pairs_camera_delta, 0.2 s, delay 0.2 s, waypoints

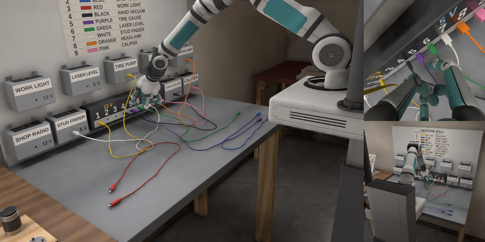R -182 -82 1375, -39 66 64, 66 69 -30, 39, tips 0 28 100, 23 -5 146, 16 22 109, -16 22 108, -23 -5 146. Base. Camera 526, -5 -93 -36

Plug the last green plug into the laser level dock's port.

position x=+99 y=-3 z=-33 rotation rx=-2.9 ry=+10.4 rz=+0.3 grip=-1 thumb thumb_x=+0 thumb_y=+0 thumb_z=+1 index index_x=-2 index_y=+0 index_z=+0 middle middle_x=+0 middle_y=+0 middle_z=+0 ring ring_x=+0 ring_y=+0 ring_z=+0 little little_x=+2 little_y=-2 little_z=+1 | base forward=-1 left=+0 turn_left=+0.0
